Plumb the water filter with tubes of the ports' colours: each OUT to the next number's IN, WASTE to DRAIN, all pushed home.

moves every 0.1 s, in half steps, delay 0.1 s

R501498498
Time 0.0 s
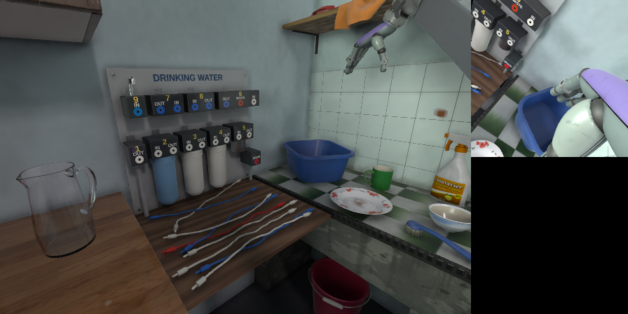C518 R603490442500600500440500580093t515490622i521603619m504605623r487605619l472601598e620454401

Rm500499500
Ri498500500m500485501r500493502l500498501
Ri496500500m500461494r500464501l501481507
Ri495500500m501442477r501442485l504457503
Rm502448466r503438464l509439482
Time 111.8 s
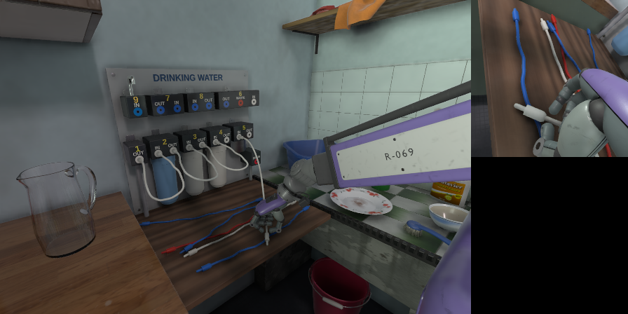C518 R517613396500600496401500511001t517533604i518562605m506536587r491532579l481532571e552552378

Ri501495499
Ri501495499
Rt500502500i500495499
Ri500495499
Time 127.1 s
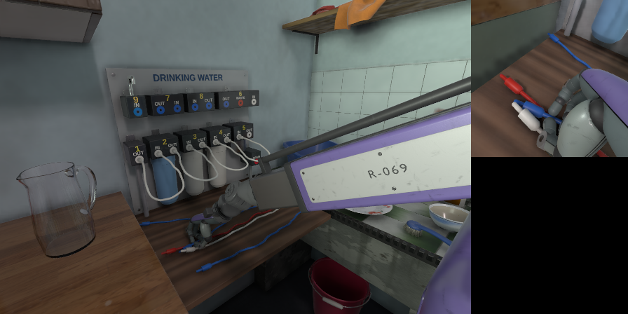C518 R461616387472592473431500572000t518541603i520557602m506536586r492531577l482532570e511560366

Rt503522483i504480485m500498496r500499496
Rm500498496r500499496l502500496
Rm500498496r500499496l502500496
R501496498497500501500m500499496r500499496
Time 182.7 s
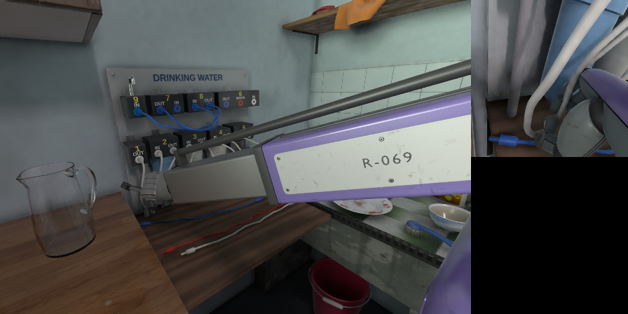C518 R424599416462590523515482597000t519542599i519562602m506536579r492529572l483531562e462552365

R495514502t500502501i502491498m501499496r500499496l500500497
R496514503t500502501i501492498m501499496r500499496l500500498
R496512503t500503500i501492497m500499497r500500496l500501498
R496512503t500504500i501492497m500499497
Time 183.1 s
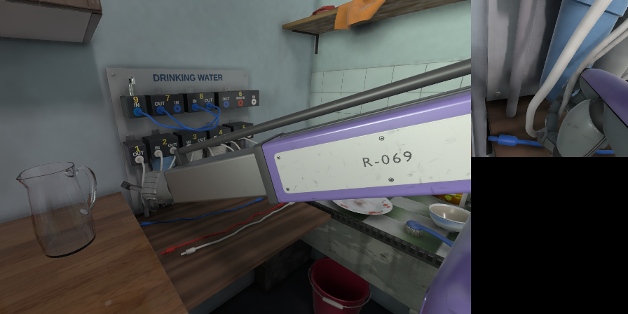C518 R424598416462590522514482597000t519544599i519558602m507535574r492528568l483530559e462552365

R496510503t500504499r500500497
R498510504i501492497m500498498r500501497
R501508503l501500500
Rt500504498m501499498
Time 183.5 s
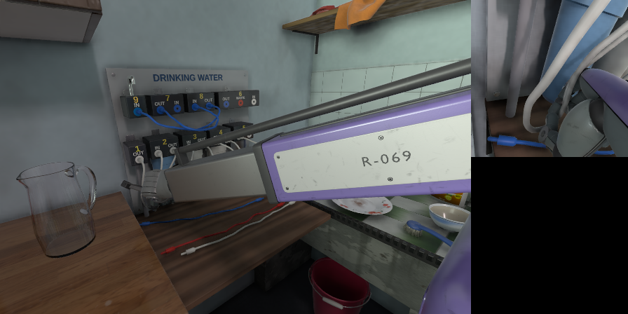C518 R425598417462590522514482597000t519545600i519556602m506534573r492528565l483531557e463551365

R499508502t500504499
Rt500502500i501494497
R508504497t499498503i500498500m500499500r499501501l500500502
R521498488t498485509i498511505m500500506r500500504l501499505
R534490479t497471509i496523507m499501511r499501508l500501512
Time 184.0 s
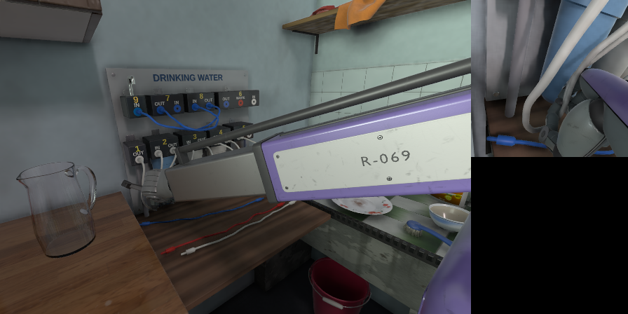C518 R426597416463590522514482597000t518545601i519557603m507534573r492528564l483531557e464550364

R544482472t496470507i496525506m500501508l499501509
R549474472t496474502i497522503m500501506r499501506l499501507
R550470473t497480500i498514501m500501507r499502506l500500502
R551468476t499484500i500504501m500501507r499502506l500501502
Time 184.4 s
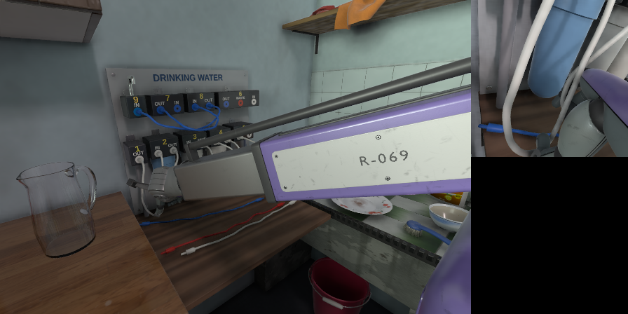C518 R433593410463590521513483598029t515516608i515584610m506536584r492529574l482531566e473546358

R551464476i500497500m500501506r499503506l500501502
R549462476i501495500r500504506l500501504
R547458476t499497499
R543454478t499500500m500499499
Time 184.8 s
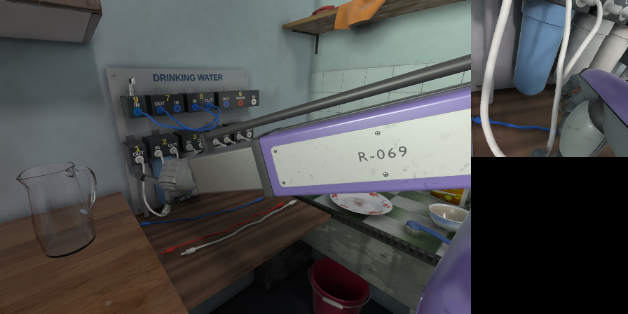C518 R443586405463591520514484598041t515504609i515583610m506538591r491532580l482532569e482539353

R541452479t500504500m500499497r500500499
R538452480t501507500m500499496r500498497
R535450481t501507501r500498496
R533448482
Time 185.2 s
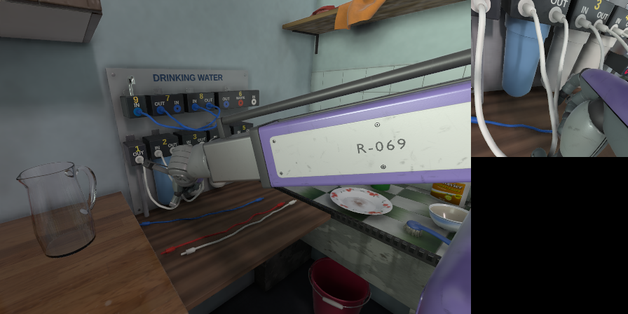C518 R450577400463591521514483598036t515509609i515583610m506537588r491532580l482532571e490530348

R528446482
R526446483t500501500
R522444486
R519446487
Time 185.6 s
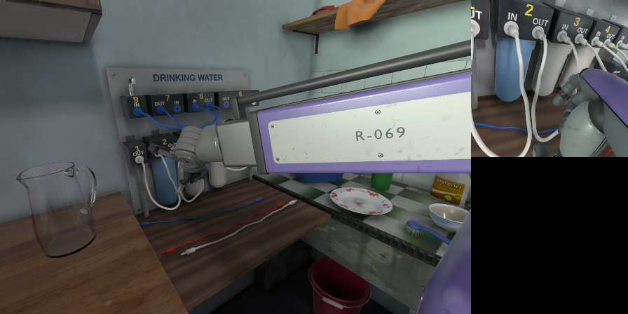C518 R456566397463591521514483598033t515512610i515583610m506536587r491532579l482532570e495521345

R515448487
R509464491
hold
hold
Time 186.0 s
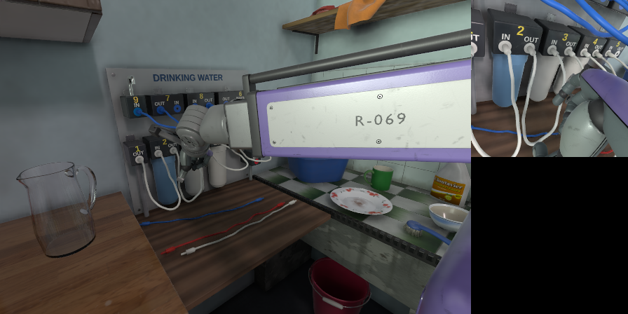C518 R458557394463591520514484598033t515512610i515583610m506536587r491532579l482532570e497515343

hold
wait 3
R505498503
R505498504
hold
